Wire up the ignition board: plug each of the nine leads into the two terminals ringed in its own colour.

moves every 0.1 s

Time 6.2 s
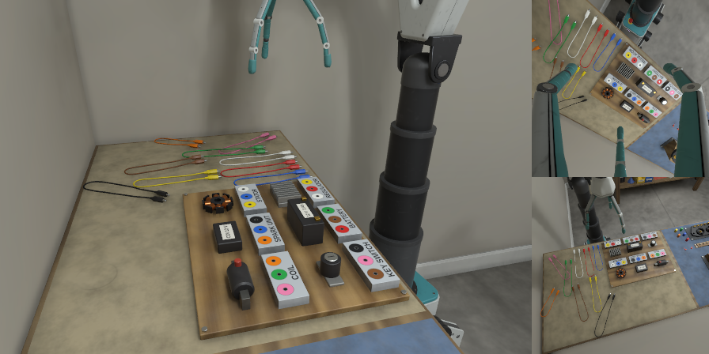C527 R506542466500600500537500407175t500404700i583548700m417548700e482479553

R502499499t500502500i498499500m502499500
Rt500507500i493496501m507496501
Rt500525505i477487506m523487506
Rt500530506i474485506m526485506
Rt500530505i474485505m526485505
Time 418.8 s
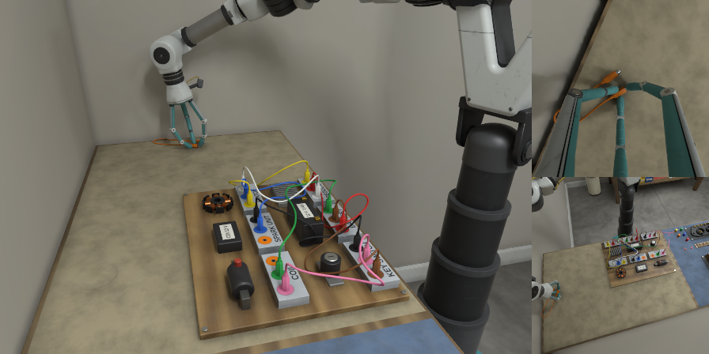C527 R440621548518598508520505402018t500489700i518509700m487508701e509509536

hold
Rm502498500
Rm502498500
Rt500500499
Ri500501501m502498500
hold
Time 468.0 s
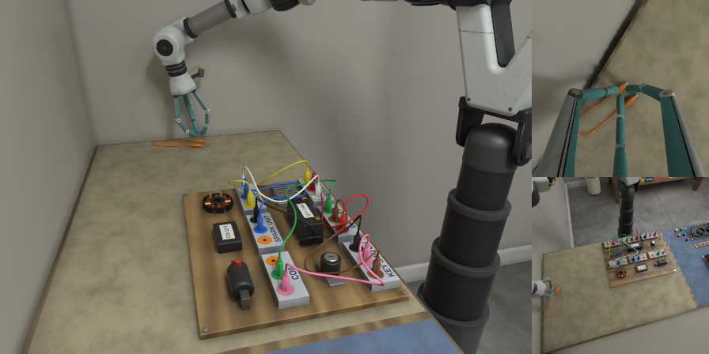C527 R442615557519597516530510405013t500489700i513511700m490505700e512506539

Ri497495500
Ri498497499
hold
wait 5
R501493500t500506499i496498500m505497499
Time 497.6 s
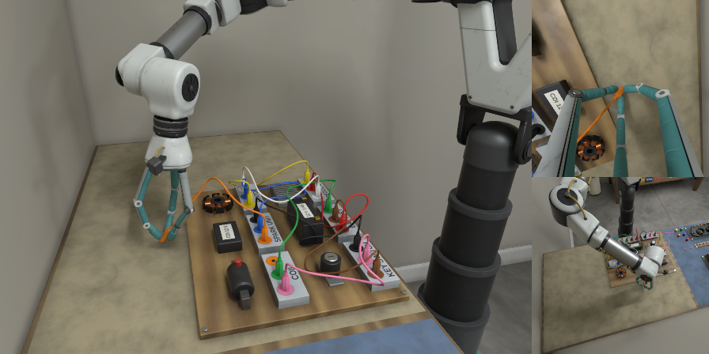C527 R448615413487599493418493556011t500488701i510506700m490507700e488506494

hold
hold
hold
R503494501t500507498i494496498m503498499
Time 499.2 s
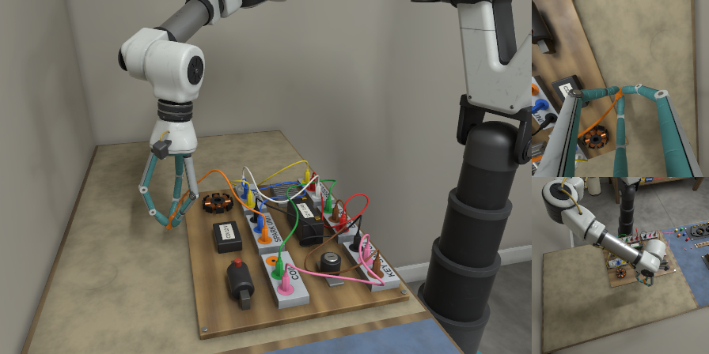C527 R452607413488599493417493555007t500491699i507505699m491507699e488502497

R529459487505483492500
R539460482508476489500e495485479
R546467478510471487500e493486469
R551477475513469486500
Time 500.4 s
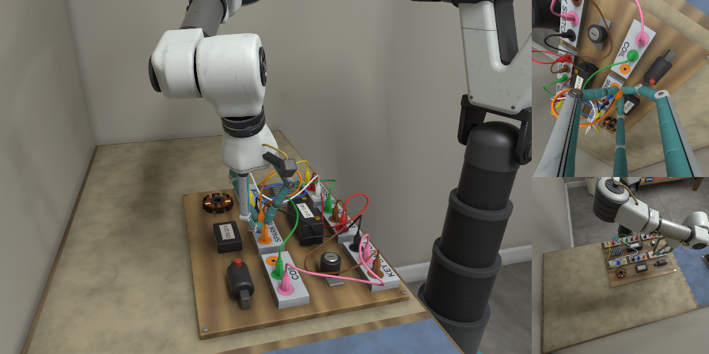C527 R496598395510595530403517480007t500491699i507505699m490506699e487500458

R514518495t499513495i483492493
R508511497
hold
hold
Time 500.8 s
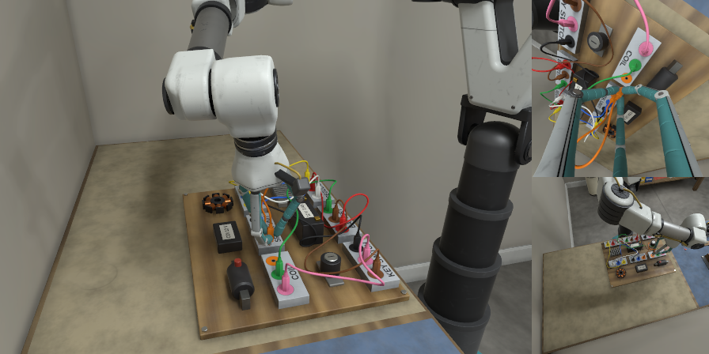C527 R499603394511594531404517479007t500491699i507505699m490506699e487503455

hold
R502499500
Rt499513496i484491494m520487491
hold
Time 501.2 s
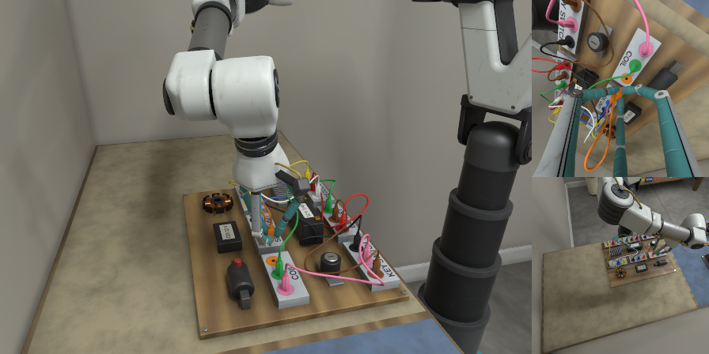C527 R499603394511595531404517479007t500491699i507505699m490506699e487503455

hold
hold
R504506497499499501500
R506512495
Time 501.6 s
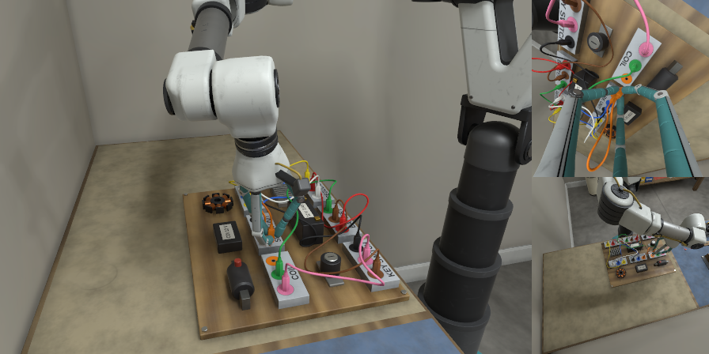C527 R500603394510595531404517479007t500490700i507505700m490506699e487504455

R506515495
R504514497t499513495i484492493m520487490
R503511499e501504496
R502509500t500515494i483489492m517490493
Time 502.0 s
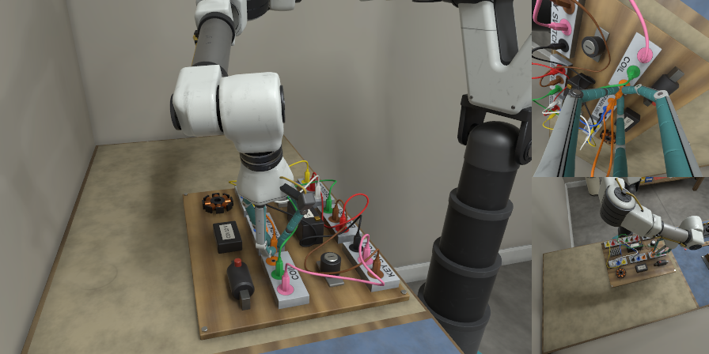C527 R501608393510595530404517479007t500490700i507505700m490506699e488506453

R502508499
R501507499
R501505500
hold
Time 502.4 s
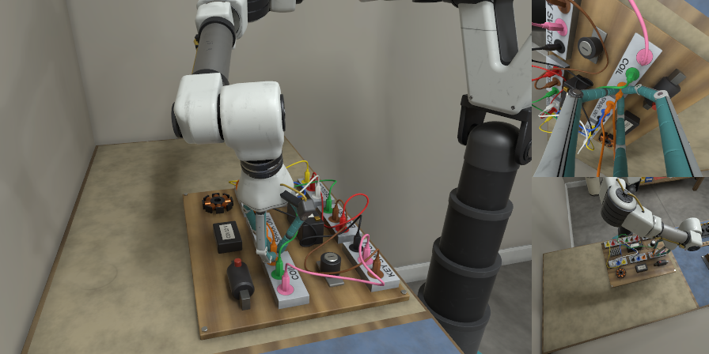C527 R501611393510595530404517478007t500491699i507505700m490507699e488507453

Rt500516494i481488490m519488491
Rt500518493i478486489m522487490
Rt500520492i476485488m524485489
hold
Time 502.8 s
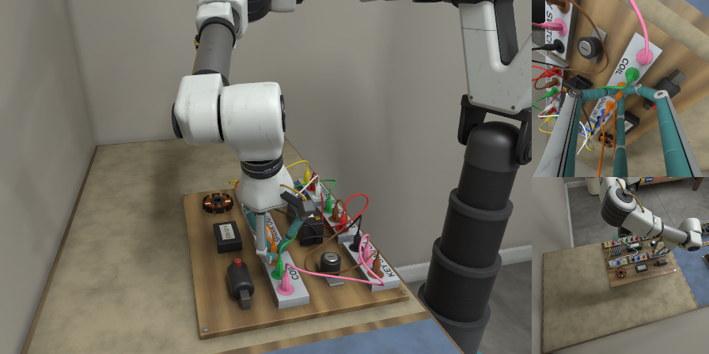C527 R501611393510595530404517478006t500491699i507505699m490506699e488507453

R501503500
R501506500
R502509500
R502510500
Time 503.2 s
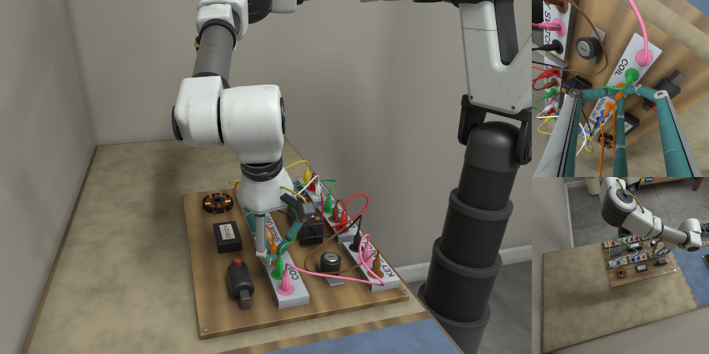C527 R501612393510595530404517478006t500491699i506505699m490506699e488507452

R502510500
hold
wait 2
R501500501
R501497501
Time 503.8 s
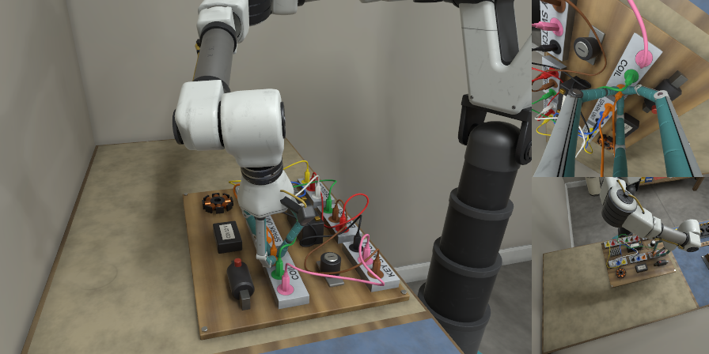C527 R501613393510595530404517478006t500491699i506505699m490506699e488508452

R501496501
hold
hold
hold
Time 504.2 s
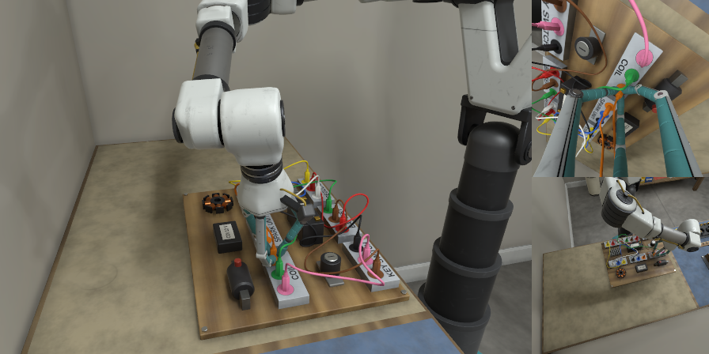C527 R501612393510595530404517478006t500491699i507505700m490506699e488508453

Rt500496499i504503499m495503500
Rm495502499
Ri505503499
Rt500495499i506503500m494503500
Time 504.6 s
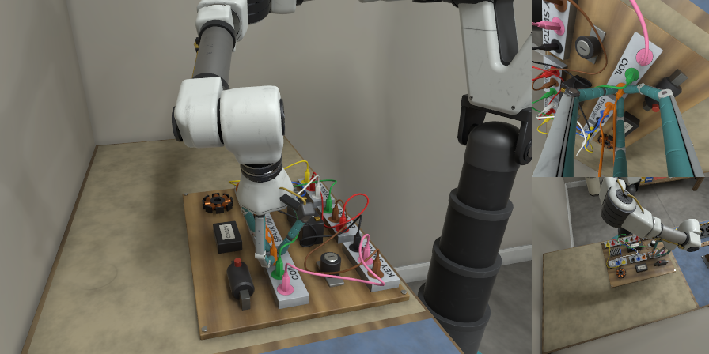C527 R501612393510595530404517478015t500488698i511508699m486508698e488508453

Rt500492501i505502501m495503501
Rt500491502
Ri501500501
hold
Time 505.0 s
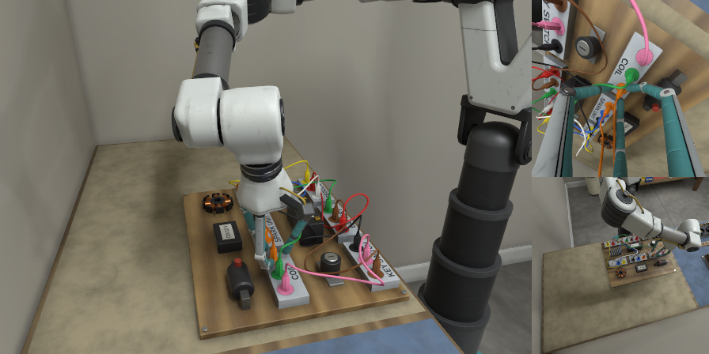C527 R501612393510595530404517478028t500478700i515509700m481511699e488508453

Ri500499500m499500500
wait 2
R502489500
R502478500499500501500
R502462500497500502500
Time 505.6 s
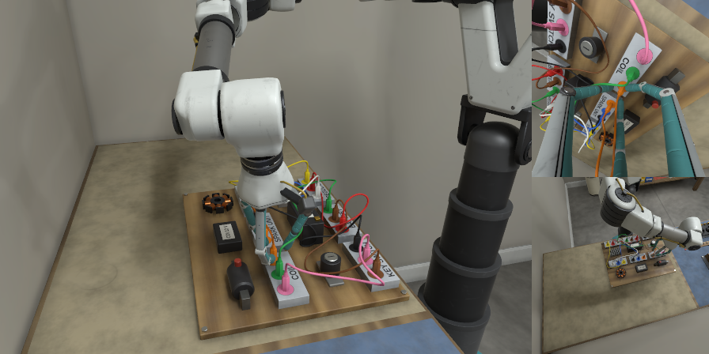C527 R501608393509595529404516478028t500478700i515509700m481511699e488506453

R502451501494500502500
R502440502490500503500
R502434503487500504500
R502431505485500505500e497463549
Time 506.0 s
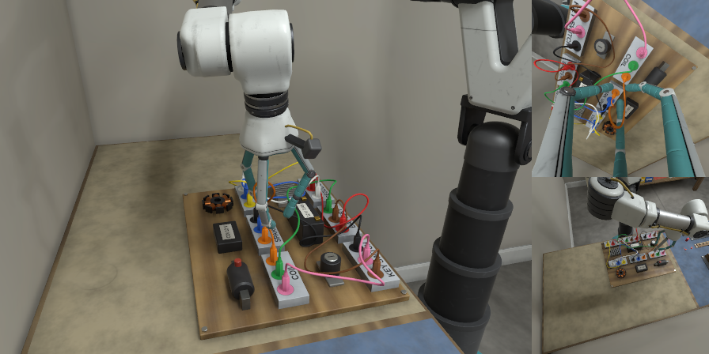C527 R501590393505598518403510477028t500478700i515509700m481511699e486496463

R501433505485500505500e500464547
R501451504489500504500e501476535
R501473501494500502500e501488520
R502489499
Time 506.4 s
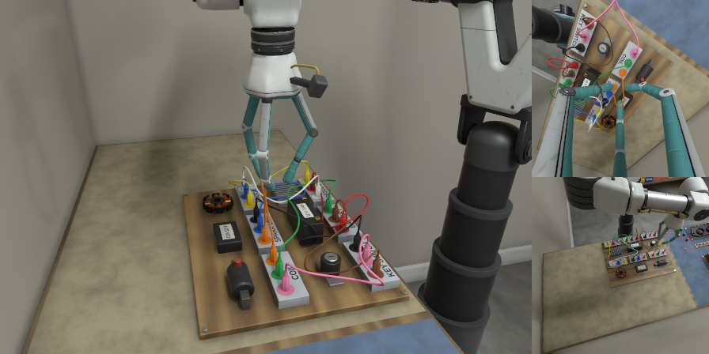C527 R500576393501600506403503476030t500478700i515509700m478512701e486487475

hold
hold
hold
R495476504497500501500t500495500i508504500m500501499
R487458509494500502500t500490500i512507500m494505498
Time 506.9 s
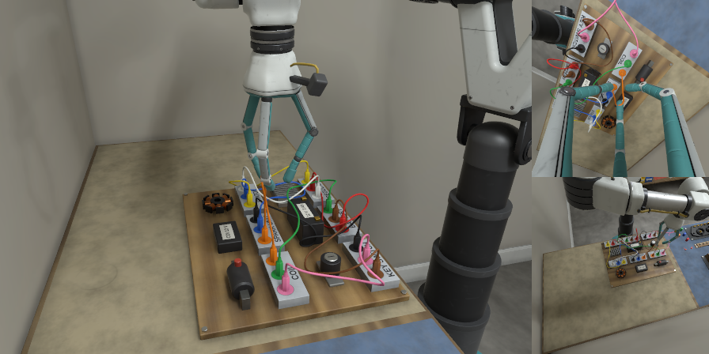C527 R500575393502600505403503476033t500477700i516510700m477512701e486487476

R477447515494500503500t500485500i516509500m489508497
R471443518t500484500i516509500m487511494
R471450519t500483500i516509500m486511496
R472471518t500483500i516509500m486509500
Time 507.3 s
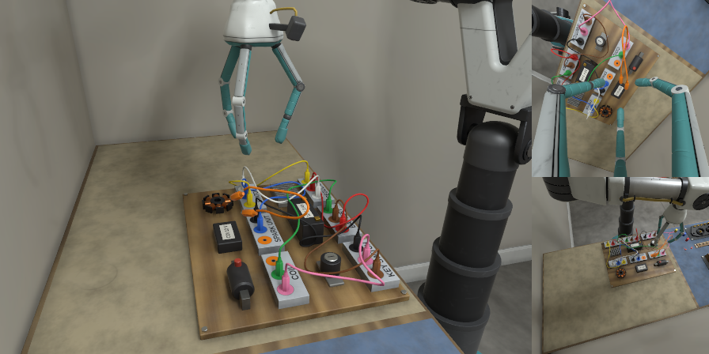C527 R492558398499600499403499476074t500457700i536521700m461523698e488482487

R473480514501500500500t500483500i515509500m487507502
R479485512t500483500i515509500m488506502
R488490509t500485500i514508500m488506501
R495494504
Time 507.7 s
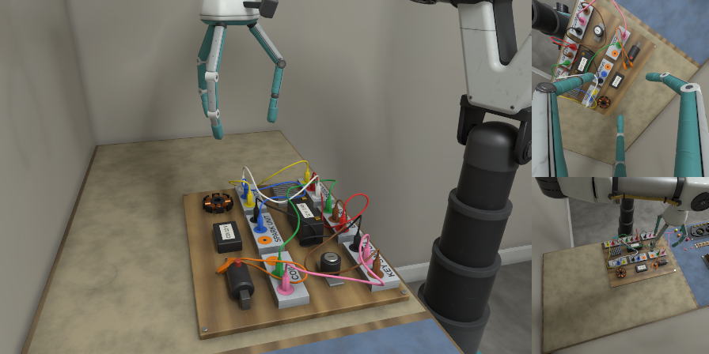C527 R484553403500600499403500476116t500435700i556532700m444532700e489481492

hold
hold
hold
hold
